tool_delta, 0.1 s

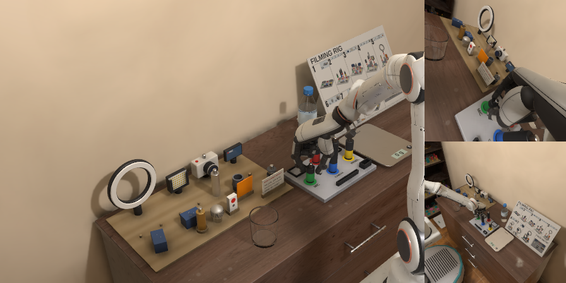R 238 992 1309, -1 100 0, -93 -1 36, 14, tips 20 42 176, 24 91 177, 10 63 100, -14 58 89, -31 57 80. Base. Camera 1862, -4 55 83, 100 7 0

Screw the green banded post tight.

R500500500500500500493t484506500i515494500m500500500r500500500l500500500
